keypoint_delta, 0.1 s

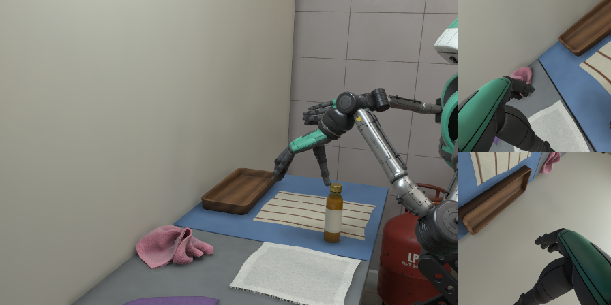R 304 329 1702, -78 16 60, -57 18 -80, 96, tips 15 -12 123, 21 106 124, 4 106 125, -13 107 122, -28 104 102. L 190 383 1169, 0 100 0, 92 0 -38, 96, tips 15 12 123, 21 -106 124, 4 -106 125, -13 -107 122, -28 -104 102. Base. Camera 584, 0 26 96, 100 -2 0

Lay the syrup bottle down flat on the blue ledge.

R516529502543586497535582501t500500500r500500500 L500500500 B500500500
